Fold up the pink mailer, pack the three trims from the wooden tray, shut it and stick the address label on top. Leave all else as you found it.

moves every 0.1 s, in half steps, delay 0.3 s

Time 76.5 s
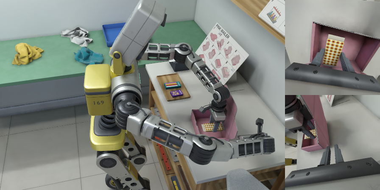C541 R620747461494568573600499509014e556692401 L594760489500600500491500600050e554686546

L503566501500502500511
L500538500
L500512500
hold
L500492500
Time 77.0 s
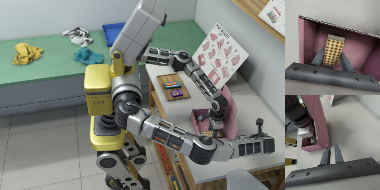C541 R620747461494568573600499509014e556692401 L594777489499600500492500600061e553698542

L500454500e504466512
L499416503e507442521
L494404519e505438540
L482418539e502446560
L472450567e494458582
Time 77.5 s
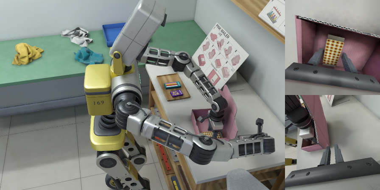C541 R620747461494568573600499509014e556692401 L595770489500600500492500600061e554691545

L463480588e487472595
L458498597e478482600
L457500598499500503503e469486600
L457500598501498502500e461486598
L457500598500496500500e456488591
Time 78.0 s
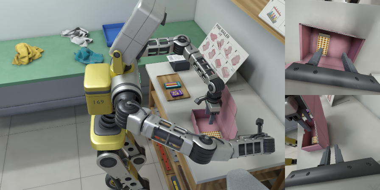C541 R620747461494568573600499509014e556692401 L588756505500600500492500600061e551681567

L457502598
L458502597501496502500
L458502597501496502500
L457500598501496502500
L457500598501496502500e424496570
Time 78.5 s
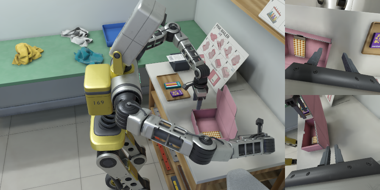C541 R620747461494568573600499509014e556692401 L575756532500600499490501600064e538678593

L458500597501494502500e420496563
L458500597e415500557
L458500597502496499500
L458502597502496499500
L461508598500494500500
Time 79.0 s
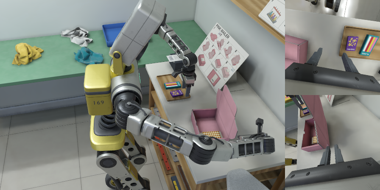C541 R620747461494568573600499509014e556692401 L564756558499600499485500599064e516678611

L469524596
L479540588501496502500
L488544572
L494538553
L499520528
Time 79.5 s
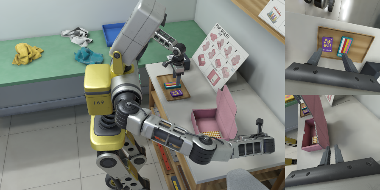C541 R620747461494568573600499509014e556692401 L553759584500600499482501598064e493683620

L500506509
hold
hold
hold
L501528497
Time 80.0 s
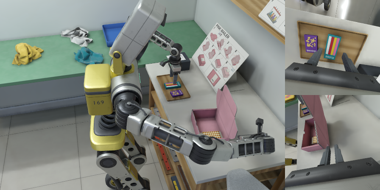C541 R620747461494568573600499509014e556692401 L552766594500600500481500598064e490685620

L502554495
L500558496
L501544497
L500524500
L500508500
hold
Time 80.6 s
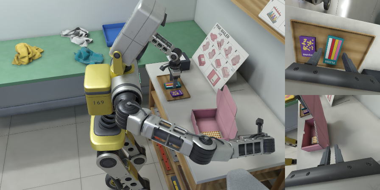C541 R620747461494568573600499509014e556692401 L552776593499600500481500598064e495686619

L500500500500500500481
hold
hold
hold
hold
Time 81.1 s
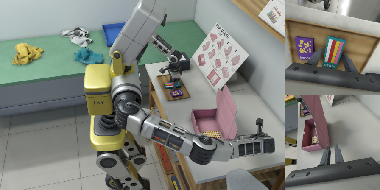C541 R620747461494568573600499509014e556692401 L552778593500600500481500598048e496687619

hold
L502494499
L506462490
L515432476
L531440452500502500500
L548464432500504500500
L555478421500506500500
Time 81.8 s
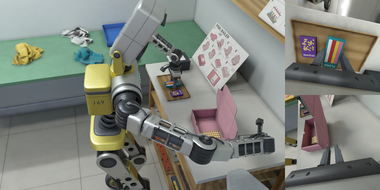C541 R620747461494568573600499509014e556692401 L554770591500600500481500598047e495685619

L556482418500506500500
L554482417500506500500e583490460
L554482417500506500500e579488456
L554482419500506500500e578488447
L554484419500506500500
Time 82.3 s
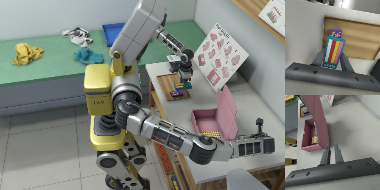C541 R620747461494568573600499509014e556692401 L568763570499600500486500599047e515683612

L554482419
L554482417499504498500
L551484417499504498500
L544486413
L531490409500502500500e549496426
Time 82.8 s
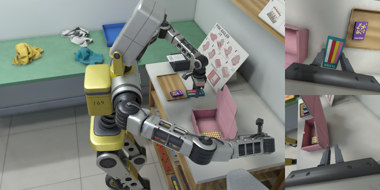C541 R620747461494568573600499509014e556692401 L582759550499600500490500599047e531681600

L519496404e544498425
L514498402e536500427
L508504403
L506518409
L504534423
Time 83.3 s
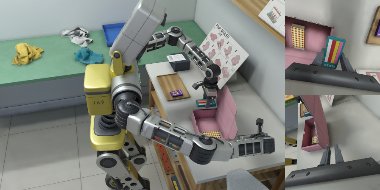C541 R620747461494568573600499509014e556692401 L591756522499600500492500600047e548682576

L503526455
L501508486
hold
hold
L500540500
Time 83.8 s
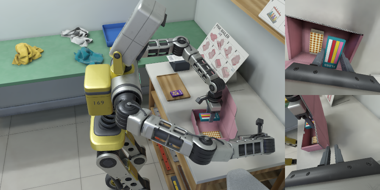C541 R620747460494568573600499509014e556692401 L593761506499600500492499600047e553686563

L500578500e502540483
L500584500
L501564502500500500509
L498538501
L500512500
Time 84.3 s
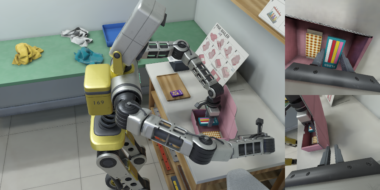C541 R620747461494568573600499509014e556692401 L593774506500600500492500600047e553693560

hold
L500492500
L500454500
L499414503
L494402514e497436533
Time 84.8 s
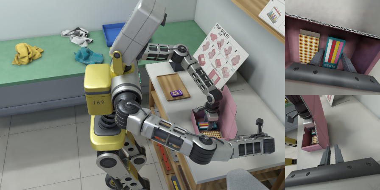C541 R620747461494568573600499509014e556692401 L593778506499600500492500600056e552696559

L482412530
L466444556
L454478581500498500500
L448496591500494500500
L446500590500492500500e452488589
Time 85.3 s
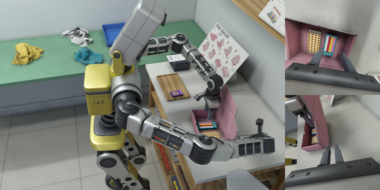C541 R620747460494568574600499509014e556692401 L589757513500600500492500600056e550682571

L446500590501490502500e446484583
L447500592501488502500
L447502592501488502500
L447502592501488502500
L448502591500488500500
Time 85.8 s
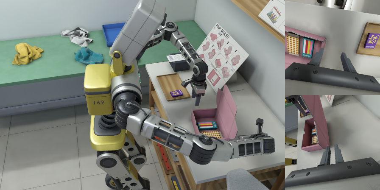C541 R620747461494568574600499509014e556692401 L574756538500600500484500599056e536679595

L451508592500488500500
L462524590501488502500e423510547
L473540587501488502500e436514534
L486542573500492500500e451514524
L494538553
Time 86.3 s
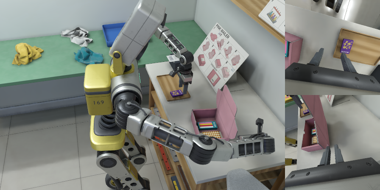C541 R620747461494568573600499509014e556692401 L561757560500600500474500597056e517680610

L499522528
hold
hold
hold
L500500500
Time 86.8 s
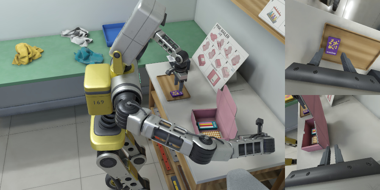C541 R620747461494568573600499509014e556692401 L558766574500600500470500595056e506683616

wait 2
L500530500500500500503
L499560498
L499560498
L500540500500498500484
L501520497
hold
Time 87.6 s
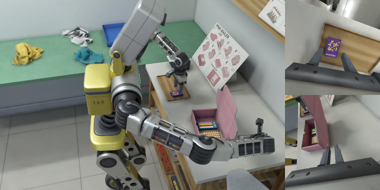C541 R620747461494568573600499509014e556692401 L558774574500600500470500595059e509686615

L501502497
L503496496
L508464489
L518430479500502500500e506474499
L538434457500506500500e537472480
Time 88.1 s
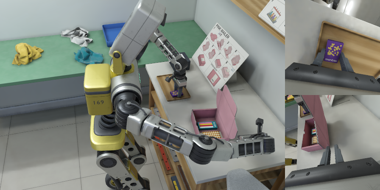C541 R620747461494568573600499509014e556692401 L558778574499600500469500595045e510687614

L558456438500510500500e568480462
L565472430500512500500
L565474427500514500500
L564476425500514500500
L564476425500514500500
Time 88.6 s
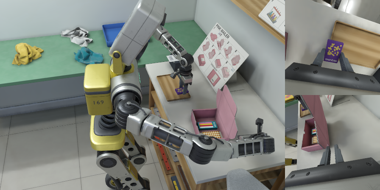C541 R620747461494568573600499509014e556692401 L566765565500600500473500596045e518682610

L564478423500514500500
L558480422500512500500e557494429
L545484415499510498500e550492428
L533488408499508498500
L519494404
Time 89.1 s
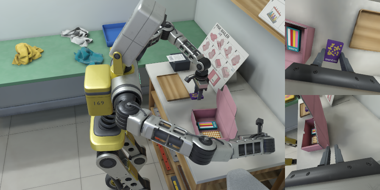C541 R620747461494568573600499509014e556692401 L586758543499600500487500599045e540681590

L511498401
L507500399
L507504401e526504416
L506520409
L506534422
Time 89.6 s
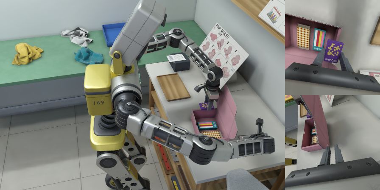C541 R620747461494568573600499509014e556692401 L593756517499600500491500600045e551682569

L502526453
hold
L500500500
hold
L500506500
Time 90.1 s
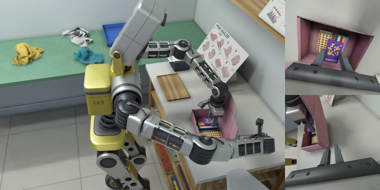C541 R620747460494568573600499509014e556692401 L594761498499600500491500600045e554686554

L501532502500502500500
L501558502
L500562500
L502550499500500500509
L500526500
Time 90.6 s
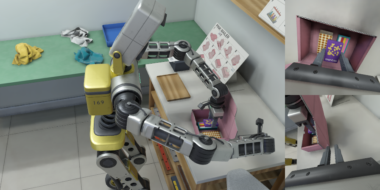C541 R620747461494568573600499509014e556692401 L594766498500600500492500600045e554690553

L500508500
hold
L500494500
L493464499e504470507
L488430499
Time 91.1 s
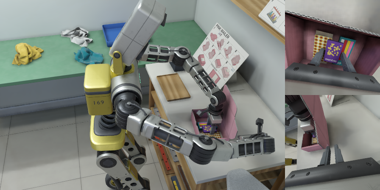C541 R620747461494568573600499509014e556692401 L594774498499600500492500600054e553695552

L486414503499506498500
L481414508499514498481
L478418514497532499500
L476420519496550497500e489450544
L478420523496560497500
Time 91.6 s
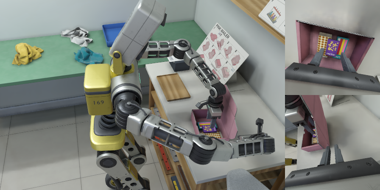C541 R620747461494568573600499509014e556692401 L591757499501600500497500600051e553683558

L480418522496562497500
L489418517497562495500
L499416512497560495500
L508416507496560497500
L514416504496562497500e491470505
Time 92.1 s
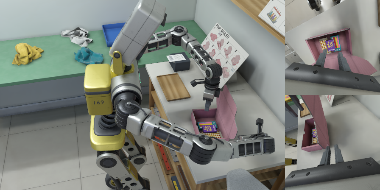C541 R620747461494568573600499509014e556692401 L586737504503600496543503590035e550674568

L522418504495562496500e494468494
L533426503495560496500
L556448502495562496500
L574474504497560495500
L582498506497550495500
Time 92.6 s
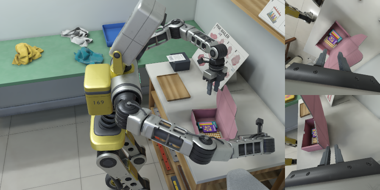C541 R620747461494568573600499509014e556692401 L591712505503599489588503547035e548665570

L580510505498538496500
L549510503499520498500
hold
hold
L501500502
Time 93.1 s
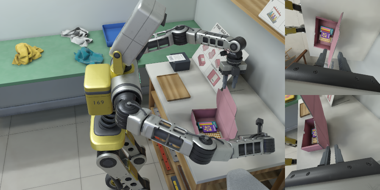C541 R620747461494568573600499509014e556692401 L609710507500599486600501508035e552668556

hold
L502504499
L500524500
L500546500
L500558500e502522512
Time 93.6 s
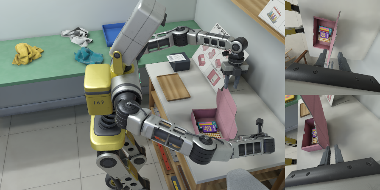C541 R620747461494568573600499509014e556692401 L610710507501599486600501509035e552668556

L500554500
L500532500
R499502503 L500512500500500500465
R497508511501500502500
R492516520503502501500 L500502500
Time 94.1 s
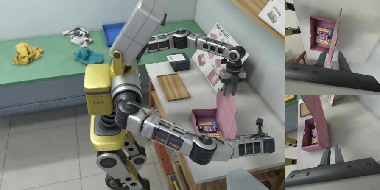C541 R620747461494568573600499509014e556692401 L610723507500599486600501508035e553674559

R492522527 L500506500
R491524525501500502506 L500510500
R485514515503500501500
R476506506507500501510 L500512500
R472506508510500502500
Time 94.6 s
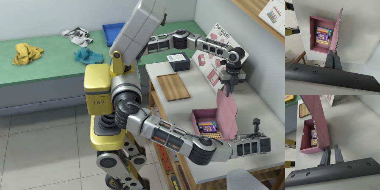C541 R618751465494567574600500508020e556694402 L610723507501599486600500509002e553674559

R474506511510500502512 L502512499500500500500
R476504519508498502500 L502512499
R477504526507498501500
R478504536507500501500
R482504543505500502500
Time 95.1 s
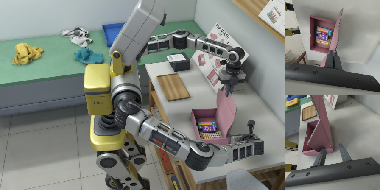C541 R612751468494560579600500508041e553696397 L609723507501599486600500508002e553674559

R492504545
R500502543500498500492
R507500539
R508498532
R508500519
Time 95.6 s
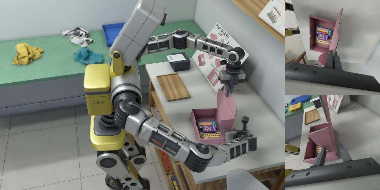C541 R609752478493558581600500508034e553698398 L610723507501599486600500508002e553674559

R505500509
hold
R501500502502500499466
hold
R504502500500502500500
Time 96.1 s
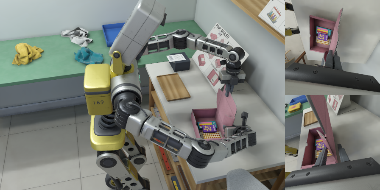C541 R610751482493558581600500508034e555698401 L610723507501599486600500508002e553674559

hold
L501510502500498500522
R502504499
R502508499 L502502499
L499494498
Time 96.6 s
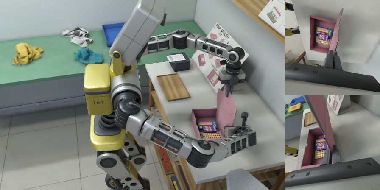C541 R610751482493557582600500509006e555699402 L609723507501599486600500508016e553674559

L500486500
L503456510
L504430520498500501500
L506444549488500499500
L509476577477500499490e480502581
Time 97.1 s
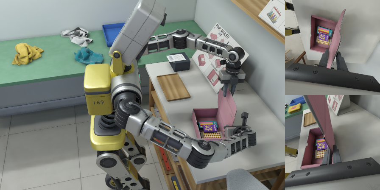C541 R610751482494557582600500508006e555699401 L610719508501599486600500508024e552672559

R500508500498500501500 L511496589470500498500e474516593
L510504587470500498500
L513524579470500498500
L514546569470500498500
L515566553470500498500
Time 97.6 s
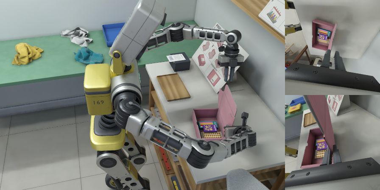C541 R610751482494557582600500508006e555699401 L611712524503595469600500509014e548672573

L515580537470500498500
L512586527470500498500
L509588520470500498500e487562509
L498588505470500498500e488558507
L488582490472500499500
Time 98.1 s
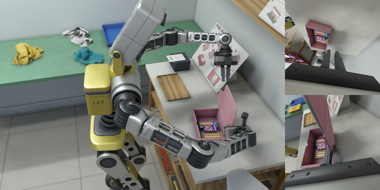C541 R610751482494557582600500508006e555699401 L614727539504582443600500508014e542686587

L490552489483500498500
L497518495
hold
hold
L508522473501504502500
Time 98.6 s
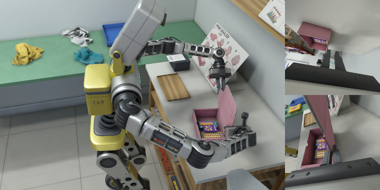C541 R610751482493557582600500508006e555699401 L613746540506567426600500508014e539702589

L512542451498508501506
L497534461496508500500
L480512488493502499510
L474506489491500500500
L477504487491500500513
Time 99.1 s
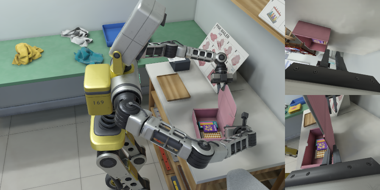C541 R611751482493557582600500508006e555699401 L614751534503566425600500504020e542705583

R501508502 L479502477491502500500
L480502467491502500500
L485500458493500499500
L489500454494500501500
L496500454
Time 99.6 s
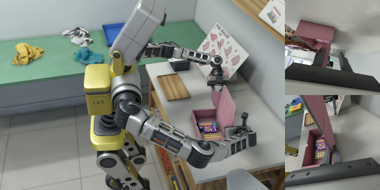C541 R610751482493557582600500509006e555699402 L608752530503559420600500504042e537709588

L503500455498500501492e510498485
Re504494503 L509500461
L513498468
L509500482
L503500494500498500466
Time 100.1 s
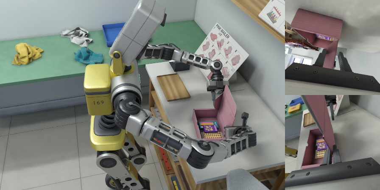C541 R611752482494556582600499508006e555698401 L608752519502557418600501503035e539710585

hold
L501500502500500500500
L503500501
hold
L503504501
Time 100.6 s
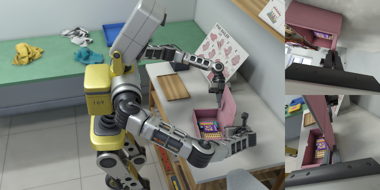C541 R610752482494557582600499508006e555698402 L609752516502557418600501503007e540710583

R498508501498500501520 L503508501
R496504500
R495492496498500501507
R501472468
R508454439497502499500
R522442434484502495500
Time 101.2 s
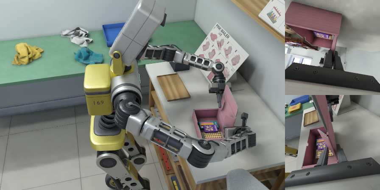C541 R610752482493557582600500508026e555698401 L609752516503557418600500504006e540710583

R535438447468504492500
R548436468460504492500
R553436485457506491500
R541438517457506491500
R523442544457506491500
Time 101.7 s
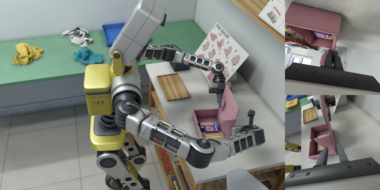C541 R616738468498570572600497506030e555684398 L610752516503557418600500504006e540710583

R508450562457506491500e517424579
R500458568459506490500e513428588
R495468575459504490500
R494478578459506490500
R493488581459506490500
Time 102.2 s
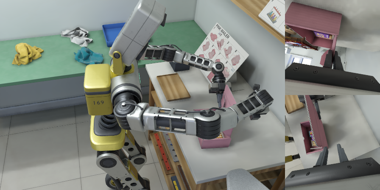C541 R623722477508592539599490503030e560664417 L610752516503557418600500504006e540710583

R493496576461504491500
R494500548475502495500
R498502517
hold
hold
